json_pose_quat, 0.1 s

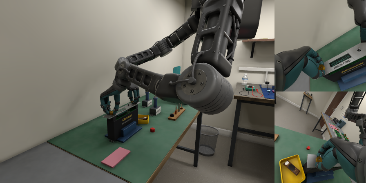R 404 -27 152, 0 0 -100, -73 68 0, 17, tips 15 29 124, 24 61 125, 6 61 125, -10 40 66. L 454 155 152, 0 0 -100, -99 16 0, 16, tips 15 -31 124, 24 -62 126, 7 -61 125, -10 -40 64. Base. Camera 125 817 432, 28 -93 -24, -96 -29 -1
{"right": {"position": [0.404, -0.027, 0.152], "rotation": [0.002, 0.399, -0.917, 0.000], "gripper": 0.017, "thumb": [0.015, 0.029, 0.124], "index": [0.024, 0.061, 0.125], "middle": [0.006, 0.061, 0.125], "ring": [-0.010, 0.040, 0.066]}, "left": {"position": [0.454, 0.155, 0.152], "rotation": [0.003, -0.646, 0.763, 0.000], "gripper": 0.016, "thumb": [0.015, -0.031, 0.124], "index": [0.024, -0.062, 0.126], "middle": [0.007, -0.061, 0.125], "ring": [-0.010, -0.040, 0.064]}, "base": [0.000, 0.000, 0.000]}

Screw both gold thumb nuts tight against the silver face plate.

{"right": {"rotation": [0.002, 0.383, -0.924, 0.000], "gripper": 0.001, "thumb": [0.016, 0.045, 0.119], "index": [0.023, 0.054, 0.122], "middle": [0.006, 0.054, 0.122], "ring": [-0.010, 0.040, 0.063]}, "left": {"position": [0.454, 0.153, 0.152], "rotation": [-0.001, -0.633, 0.774, 0.002], "gripper": 0.000, "thumb": [0.017, -0.047, 0.119], "index": [0.023, -0.054, 0.123], "middle": [0.006, -0.053, 0.122], "ring": [-0.010, -0.040, 0.061]}}
